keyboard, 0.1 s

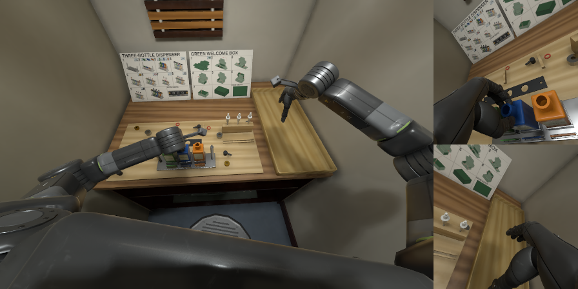R 278 418 469, 0 100 0, 20 0 98, 96, tips 15 -12 123, 21 106 124, 4 106 125, -13 107 122, -28 104 102. L -158 539 363, 0 100 3, 35 3 -94, 17, tips 15 -30 124, 24 -63 125, 6 -62 125, -10 -43 56, -22 -42 51. Base. Camera 690, 0 82 57, 100 0 0

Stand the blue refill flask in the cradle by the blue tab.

L> x13 thumb -1 7 2 index 1 -4 1 middle 0 -4 1 ring 0 1 0
